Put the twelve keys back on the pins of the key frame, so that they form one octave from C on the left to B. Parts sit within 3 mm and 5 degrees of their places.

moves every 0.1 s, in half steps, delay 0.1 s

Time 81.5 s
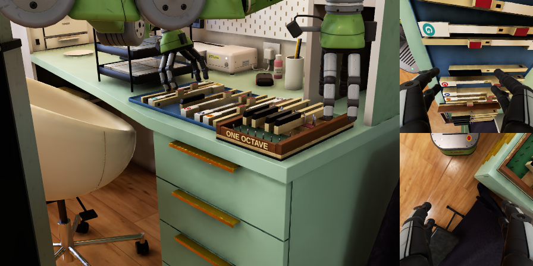C521 R557558443500600500519500598126t518426647i518574647m482574647r482426647e486509416 L487582581526595481574493567101t518559647i518442647m482441647r482559647e452532518

L498472499t500498500i500501500m500501500r500499500
L502462494500502497500t500496500i500505500m500505500r500495500
L515472476495502491500t500502499i500498499m500498499r500502499
L526490462490502484500r500502499
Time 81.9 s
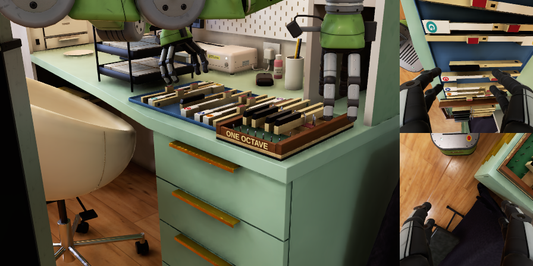C521 R557558443500600500519500598126t518426647i518574647m482574647r482426647e486509416 L488576580527594481575492566094t518555647i518445647m482445647r482555647e452530518

L523512465488502483500
L513526477491502485500m500499500r500501500
L503528490495500491500
L500520497497500495500
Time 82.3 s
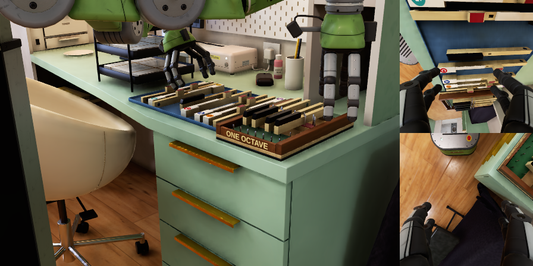C521 R557558443500600500519500598126t518426647i518574647m482574647r482426647e486509416 L492579573537589474574489566099t518558646i518443646m482443647r482558646e451530515

L498510499
hold
hold
L498510499
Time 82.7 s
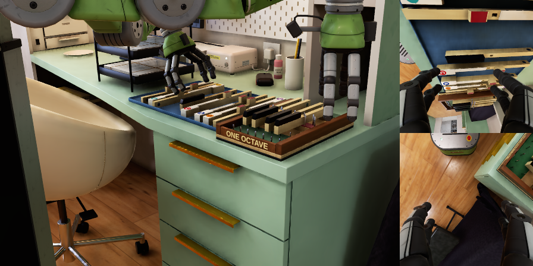C521 R557558443500600500519500598126t518426647i518574647m482574647r482426647e486509416 L493581573538588473574488566099t518558646i518443646m482443647r482558647e451532515

L498526499
L497532500
L498530499
L498526499
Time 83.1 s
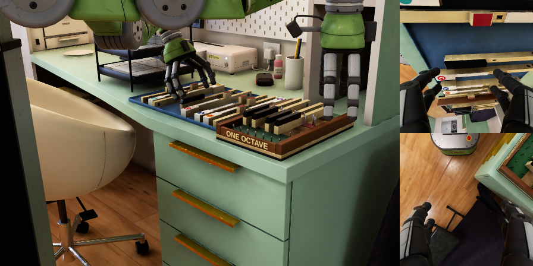C521 R557558443500600500519500598126t518426647i518574647m482574647r482426647e486509416 L493586574538588473574488566099t518558646i518443646m482443647r482558647e451534515

L498522499
L498514499
L498508499
L498504499
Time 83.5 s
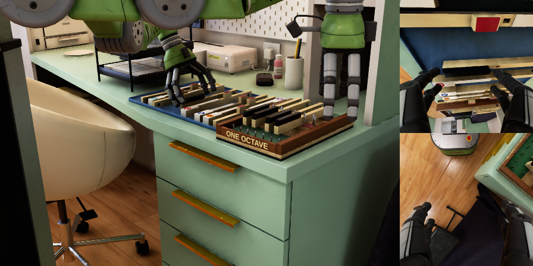C521 R557558443500600500519500598126t518426647i518574647m482574647r482426647e486509416 L493591574538588473574488566099t518558646i518443646m482443647r482558647e451536515

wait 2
Lt500496500i500503500m500503500r500497500
Lt500490500i500509500m500508500r500491500
Lt500496500i500502500m500501500r500498500
Lt500494501i500510501m500510501r500490501
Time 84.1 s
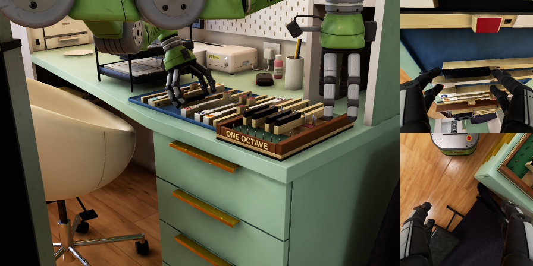C521 R557558443500600500519500598126t518426647i518574647m482574647r482426647e486509416 L493591574538588473574488566092t518553647i518446646m482446647r482554647e451536515

Lt500486500i500523500m500522500r500478500
Lt500476498i500536496m500536496r500465496
Lt500476497i500535495m500530495r500471495
L498490499t500471496i500538493m500521494r500480494
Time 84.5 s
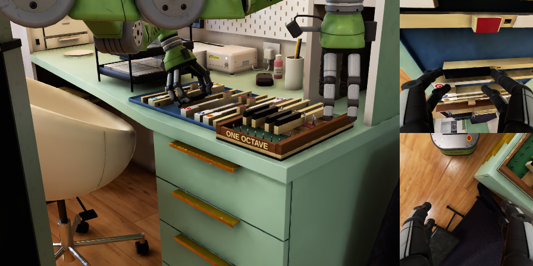C521 R557558443500600500519500598126t518426647i518574647m482574647r482426647e486509416 L493591574538588473574488566083t518550647i518451647m482467647r482533646e451536515

L497482497t500478498i500529496m500500499r500499500
L497466497t500483499i500523498m500488503r500511503
L497452497t500487499i500519498m500482504r500517504
L502428494t500489500i500516499m500484503r500516503
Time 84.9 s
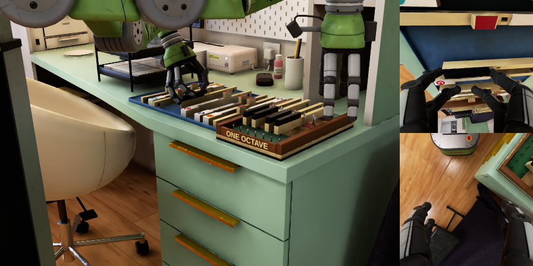C521 R557558443500600500519500598126t518426647i518574647m482574647r482426647e486509416 L493588573538589473574488566083t518549647i518450647m482479643r482520644e451535515

L510416485t500491500i500514499m500488501r500512501e504470495
L530426460500500500500t500493500i500512500m500492501r500509501e505480478
Re500498500 L550446435t500494500i500511500m500494500r500506500e504488460
L563472420i500510500m500495500r500505500
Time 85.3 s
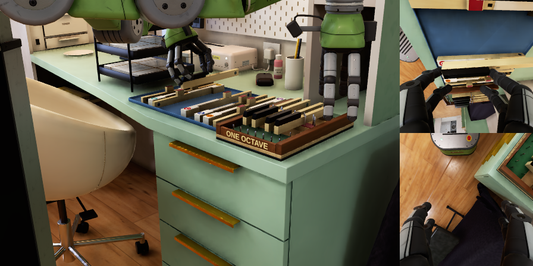C521 R557558443500600500519500598126t518426647i518574647m482574647r482426647e486509416 L496573570538589474574488566084t518549647i518449646m482463646r482537647e452530513

L568490416498500499500t500495500m500496500r500504500
L568498414i500509500m500497500
L568498414r500502500
L568498414
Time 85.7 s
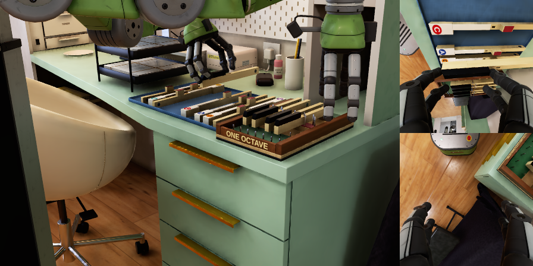C521 R557558443500600500519500598126t518426647i518574647m482574647r482426647e486509416 L510569553537589474574489566084t518549646i518449646m482458647r482542647e452530502

L568498414t500493500i500512500m500502500r500498500
L568498414t500492500i500513500m500504500r500496500
L568498414500498497500t500491500i500514500
L568498414t500492500i500513500m500502500r500498500
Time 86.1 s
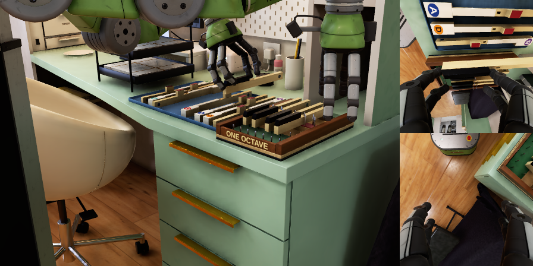C521 R557558443500600500519500598126t518426647i518574647m482574647r482426647e486509416 L525569535537589474574489566084t518549646i518449646m482459646r482541647e450532496

L568498414t500493500i500511500m500499500r500501500
L570498415t500494500i500510500m500497500r500502500
L570498415i500509500r500503500
L564502418t500495500m500497500r500503500
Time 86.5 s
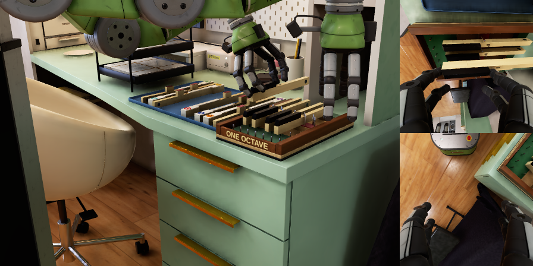C521 R557558443500600500519500598126t518426647i518574647m482574647r482426647e486509416 L540569517538589474573488567084t518549646i518449646m482460647r482540647e452534494

L561504426
L548510441i500509500r500502500
L533518457t500493500i500511500m500501500r500499500
L516520477t500492500i500513500m500504500r500496500
